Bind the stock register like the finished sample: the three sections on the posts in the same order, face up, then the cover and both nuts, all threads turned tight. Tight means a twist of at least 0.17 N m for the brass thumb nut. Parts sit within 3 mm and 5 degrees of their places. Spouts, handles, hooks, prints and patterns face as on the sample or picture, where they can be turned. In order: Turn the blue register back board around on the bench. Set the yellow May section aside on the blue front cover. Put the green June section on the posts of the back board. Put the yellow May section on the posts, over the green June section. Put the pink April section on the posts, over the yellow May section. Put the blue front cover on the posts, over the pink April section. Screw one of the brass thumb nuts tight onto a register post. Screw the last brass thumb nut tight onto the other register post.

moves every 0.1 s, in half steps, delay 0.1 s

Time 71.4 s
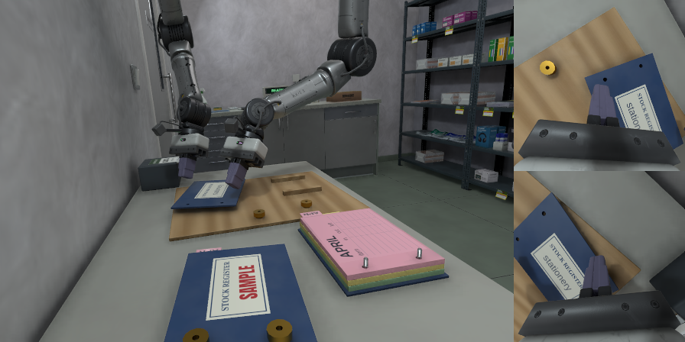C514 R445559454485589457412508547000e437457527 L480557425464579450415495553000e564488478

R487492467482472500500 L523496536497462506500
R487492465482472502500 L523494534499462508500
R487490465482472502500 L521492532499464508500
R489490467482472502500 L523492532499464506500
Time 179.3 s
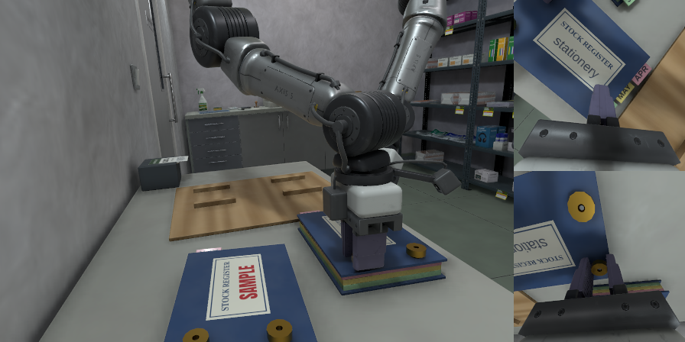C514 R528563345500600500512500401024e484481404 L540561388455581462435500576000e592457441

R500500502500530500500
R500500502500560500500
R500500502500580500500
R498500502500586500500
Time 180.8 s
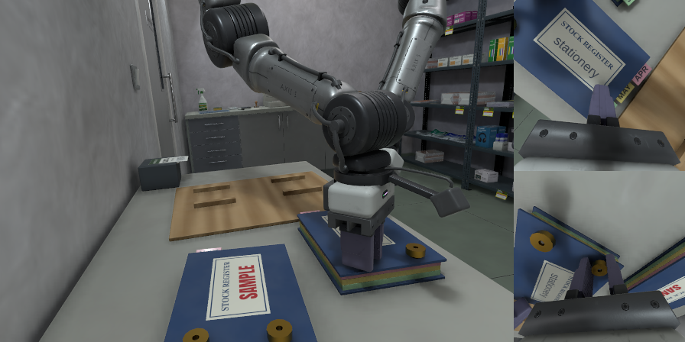C514 R528563344500600500438500422024e489480407 L540561388455581462435500576000e592457441

R500490504500500500508 L502508504
R498480502500498500507 L502504504
R499462506502496500500 L502492504
R499448514502492500519 L503476506
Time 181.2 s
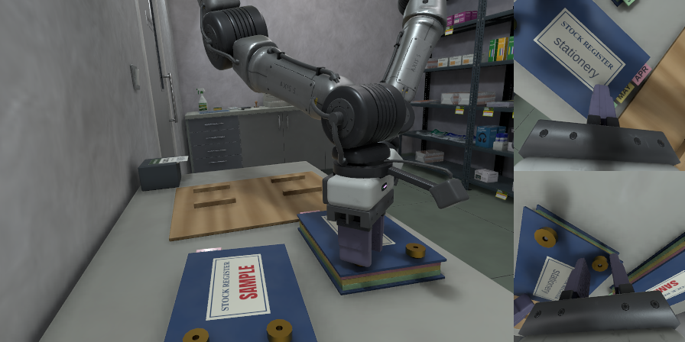C514 R528560345500600500438500422034e489481409 L540561388455581462435500576000e592457441

R498434526500484500500 L511458509
R495428534500476500530 L519448514500500500527
R492424543500470502500 L530442525
R492422545500468502530e471516548 L539440534500500500540e577468537
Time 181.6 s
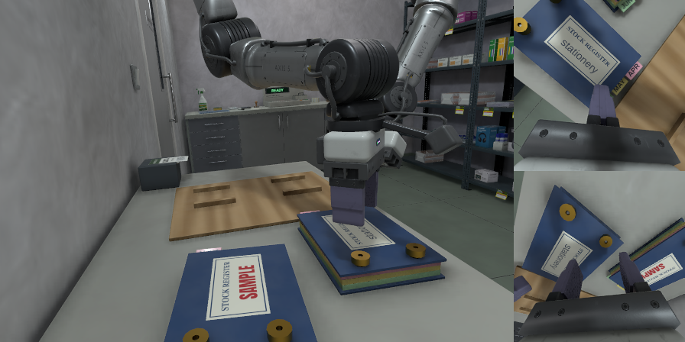C514 R527546350501600500448500415063e486484418 L542552391455581462435500576000e600453442

R494430544500470500500e470512537 L547440538500500500540
R494442538500474500517 L545442538500500500540
R496460526500482500500 L539448532500500500540
R499478514502490500500 L534460527500500500540
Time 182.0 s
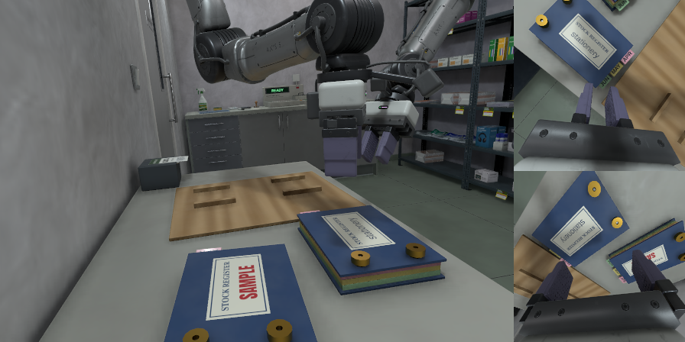C514 R526532359500600499466499406094e481486427 L552540398456581462435500576027e616445450

L522474518500500500540
L511488511500500502540
L502496502500500502540
L500500500500500500535
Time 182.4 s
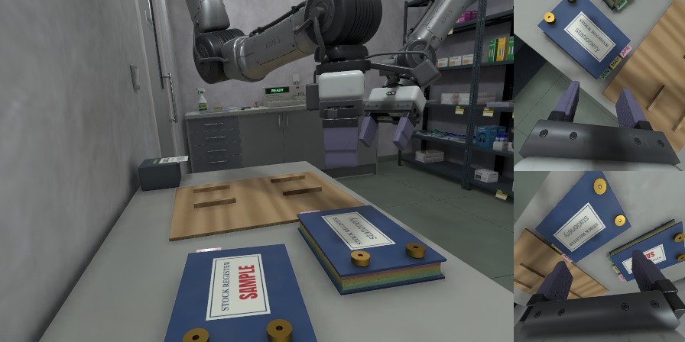C514 R526530360500600500468500405094e481486428 L556535401455581461435500576063e623440454

hold
L500500500
hold
hold
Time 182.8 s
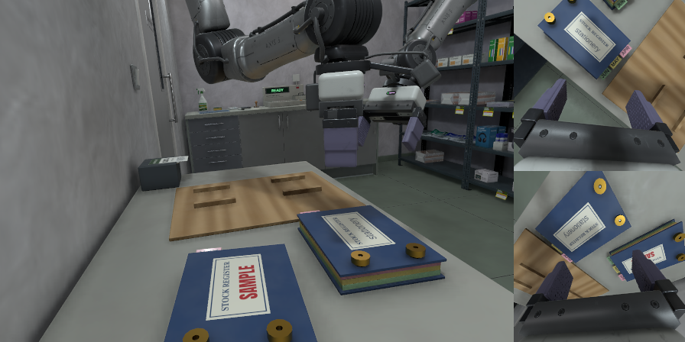C514 R526530360500600500468500405094e481486428 L556535401456581461435500576094e623440454

hold
hold
hold
hold
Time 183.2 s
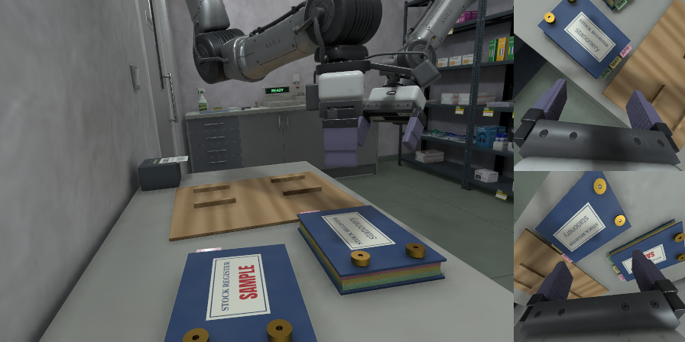C514 R526530360500600500468500405094e481486428 L556535401456581461435500576094e623440454

hold
hold
hold
hold
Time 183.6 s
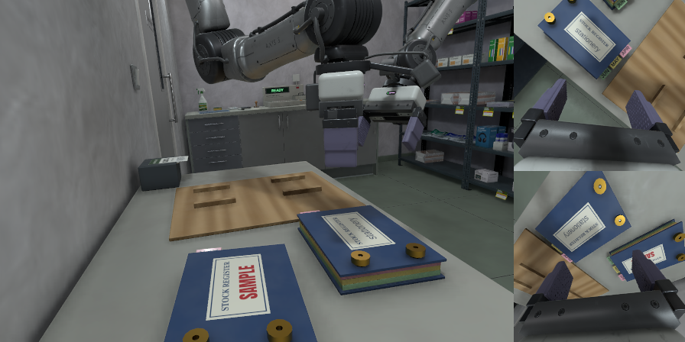C514 R526530360500600500468500405094e481486428 L556535401456581461435500576094e623440454

done
